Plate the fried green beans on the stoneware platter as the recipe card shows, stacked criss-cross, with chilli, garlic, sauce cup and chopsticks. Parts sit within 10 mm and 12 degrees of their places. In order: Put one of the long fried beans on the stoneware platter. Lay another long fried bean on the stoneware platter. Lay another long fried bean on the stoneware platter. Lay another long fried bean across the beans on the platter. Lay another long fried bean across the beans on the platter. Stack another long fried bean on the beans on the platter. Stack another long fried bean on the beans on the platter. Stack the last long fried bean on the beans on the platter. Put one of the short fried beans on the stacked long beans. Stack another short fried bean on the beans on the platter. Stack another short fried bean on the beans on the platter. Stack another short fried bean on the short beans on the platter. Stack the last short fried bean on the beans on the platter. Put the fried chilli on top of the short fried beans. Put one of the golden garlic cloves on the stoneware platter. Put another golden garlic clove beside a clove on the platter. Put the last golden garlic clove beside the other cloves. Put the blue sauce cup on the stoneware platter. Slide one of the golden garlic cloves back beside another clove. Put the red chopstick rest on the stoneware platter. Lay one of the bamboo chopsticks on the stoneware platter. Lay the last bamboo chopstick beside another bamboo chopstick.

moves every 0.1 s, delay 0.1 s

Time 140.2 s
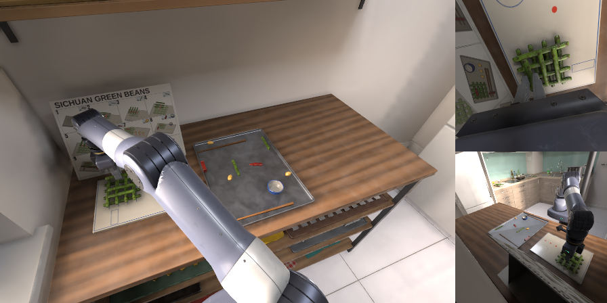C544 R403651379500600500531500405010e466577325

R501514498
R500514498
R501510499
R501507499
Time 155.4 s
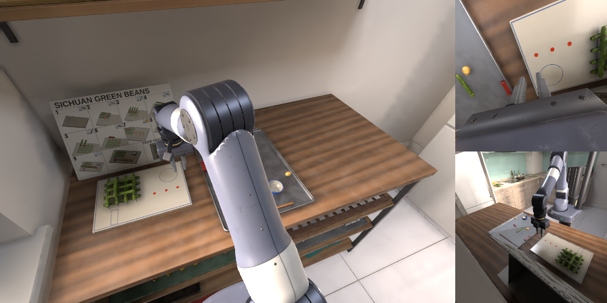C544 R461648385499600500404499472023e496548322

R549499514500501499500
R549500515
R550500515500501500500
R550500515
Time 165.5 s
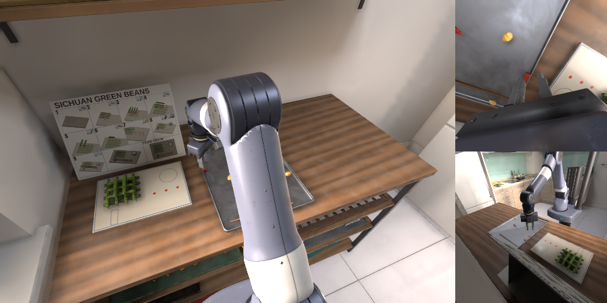C544 R483648391500600500453500412026e508546324

R551500513500485500500
R551500513500485500500
R552500513500484500500
R551501513500484499500
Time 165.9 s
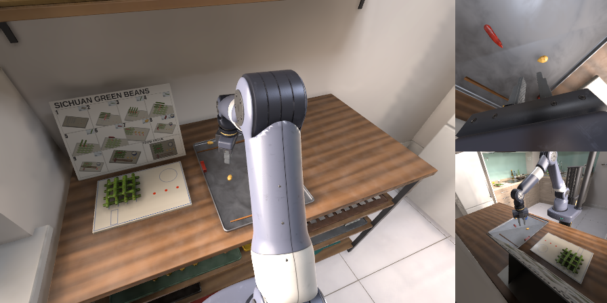C544 R505648397499600500475500403026e518546326

R548505512501485499500
R542508511501486500500
R532511507500487500500
R521512504500490500500
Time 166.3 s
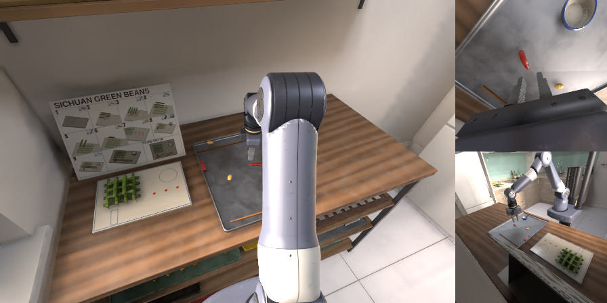C544 R526650402499600501497501400026e527548330

R510508502500495500500
hold
hold
hold
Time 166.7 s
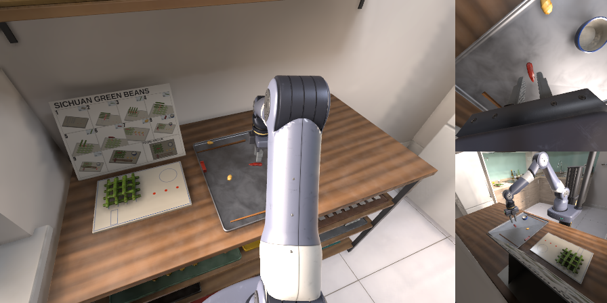C544 R532654404499600500507500400026e529550333

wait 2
R499500498
hold
R499499499
hold
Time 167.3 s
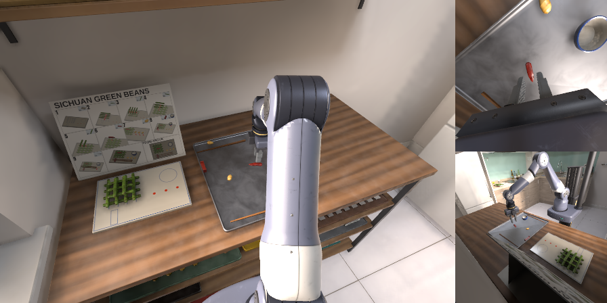C544 R531654403499600500507500400026e529550332

hold
R502509501500505499500
R504518502500509499500
R503521502500507499500
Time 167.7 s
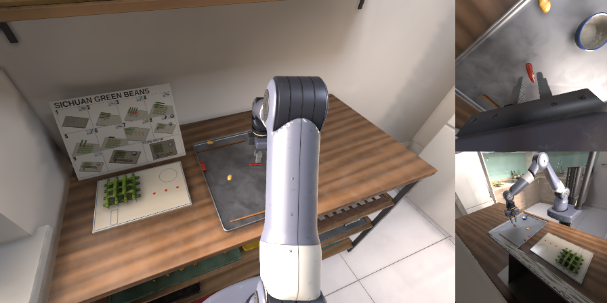C544 R531657404500600500502500400026e529551333

R501518500
R500514499501500500500
R500508499
hold
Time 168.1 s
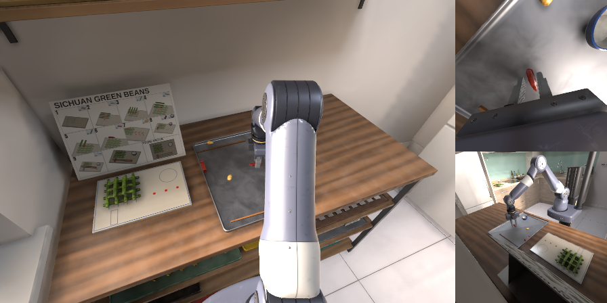C544 R532664404500600500498501400026e529555337

hold
R501499499500500500494
hold
R500500499500500500494
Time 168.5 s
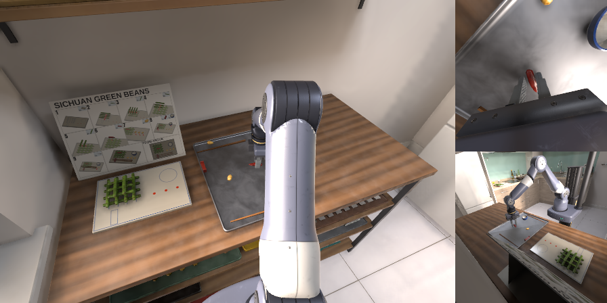C544 R532665404500600501498501400020e529555337

R500500499500500500494
R500499499500500500494
R500499499500500500495
hold
R501499499500500500496
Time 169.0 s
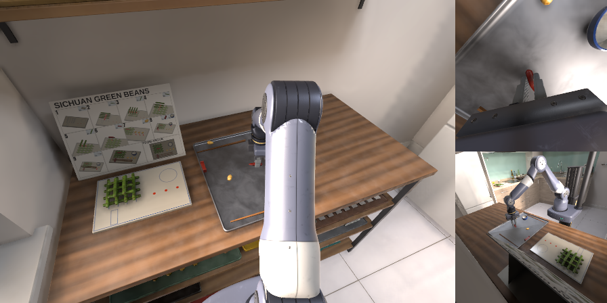C544 R532665404500600500498500400013e529555337

R501499499500500500504
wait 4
R500488500
R500476500500501500500
R498472499500506500500
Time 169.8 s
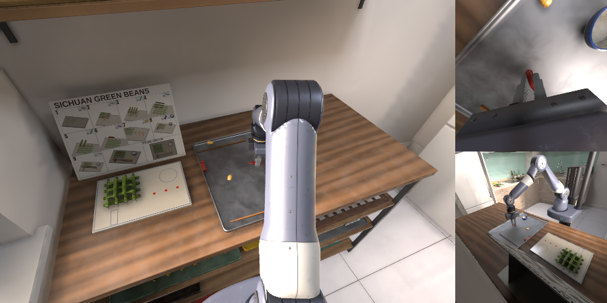C544 R532661404501600500498500400013e529554336

R494474497500512500500
R488474496500516500500
R482474494500518500500
R477477493500519500500
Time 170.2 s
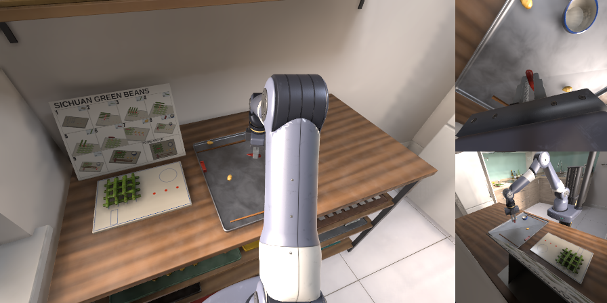C544 R528650403501600500479500402013e528549331

R473482492500519500500
R470488491500519500500
R469493490500519500500
R469497491500519500500
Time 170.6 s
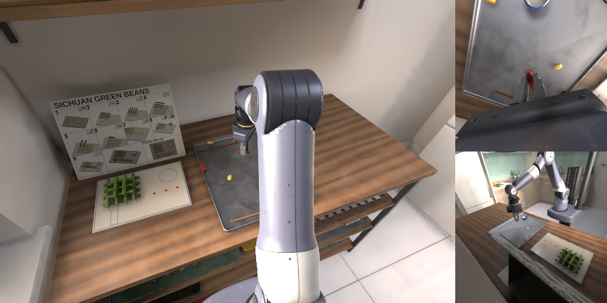C544 R516643400501600500452501413013e523545326

R468498491500519500500
R468499490500519501500
R468499490500519501500
R468499490500519500500
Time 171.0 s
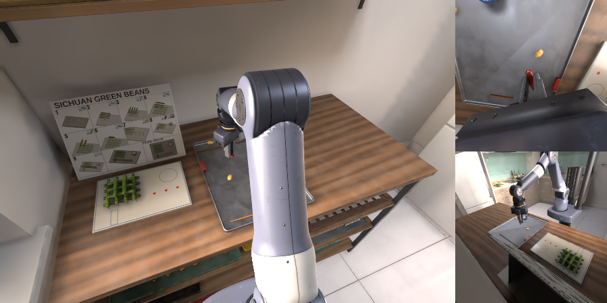C544 R502643396500600500428500430013e517544324

R469499491500518500500
R468500491500519500500
R468500491500519500500
R468499490501519500500
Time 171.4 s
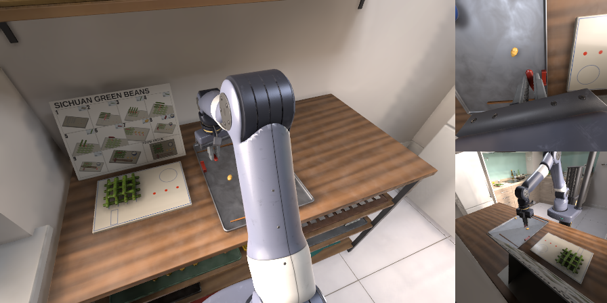C544 R487643393501600499412500453013e511544323

R469499490501519501500
R468499490500519501500
R469500491500519500500
R468500491500519500500
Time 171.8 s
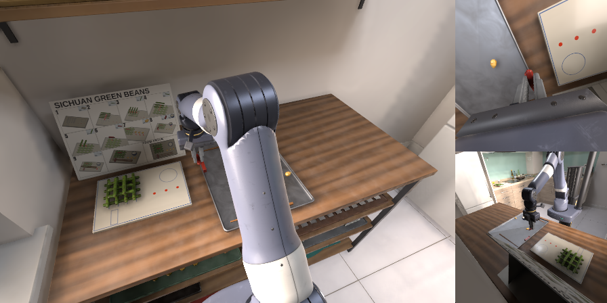C544 R473642389500600500402500481013e505545321

R469499490500519500500
R468499490500519501500
R469499491501518501500
R469499491501519500500
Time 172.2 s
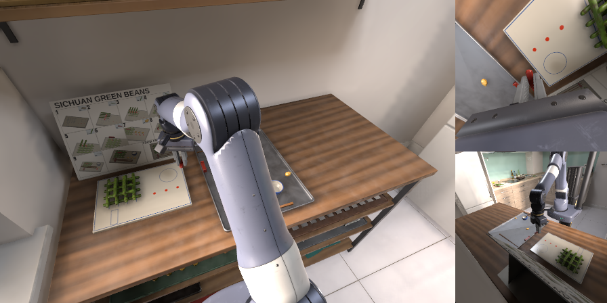C544 R459643385500600500400500509013e498547321

R469500491500519500500
R469500491500519501500
R469499490500519501500
R469499490500518500500
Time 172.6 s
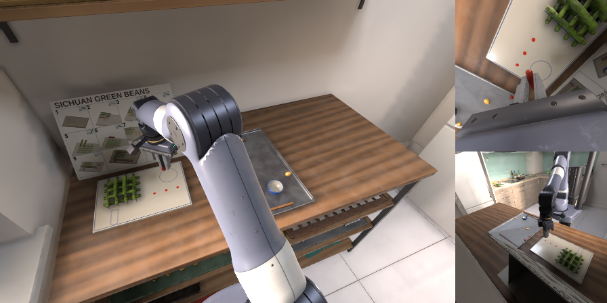C544 R445643382500600500407500537013e491550320

R468499491500519500500
R469500491501519500500
R468499490501519501500
R469499491500519501500
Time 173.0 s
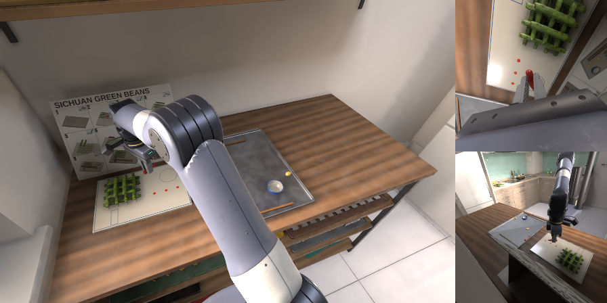C544 R430643378501600500422500562013e484554320

R470499491500519500500
R469501491500518500500
R469502490500519501500
R471503491501519501500
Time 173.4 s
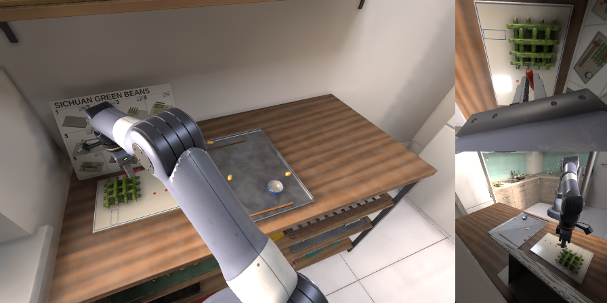C544 R416643375500600500443500582013e476560320

R475503492501518500500
R480505494500516500500
R488506496500512500500
R494504498500507501500
